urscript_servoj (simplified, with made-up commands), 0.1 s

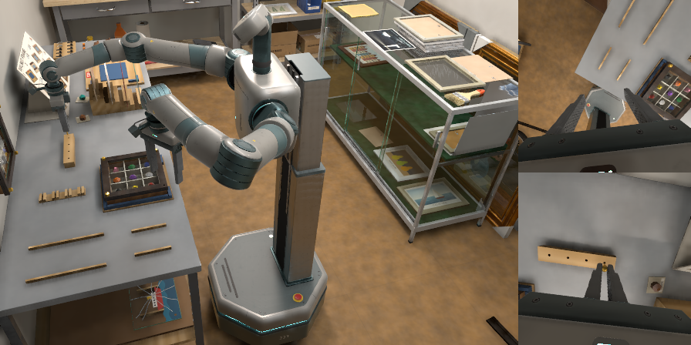R joints 96 34 -109 48 104 -81 12, 783 -409 79, 0 0 -100, 1 -100 0, 12. L joints 129 55 -104 127 118 -91 110, 436 265 283, 0 0 -100, 64 -77 0, 90. Torso joints 720. Base. Camera 503 1410 1190, -24 -74 -63, -96 29 2
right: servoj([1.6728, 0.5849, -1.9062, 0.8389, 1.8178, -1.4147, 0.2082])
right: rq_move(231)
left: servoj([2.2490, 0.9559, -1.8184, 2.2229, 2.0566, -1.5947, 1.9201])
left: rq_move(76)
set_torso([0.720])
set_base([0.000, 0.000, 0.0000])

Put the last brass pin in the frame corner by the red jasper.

right: servoj([1.7349, 0.6245, -1.8964, 0.9970, 1.8046, -1.4484, 0.3244])
right: rq_move(255)
set_base([0.000, 0.000, -0.0004])
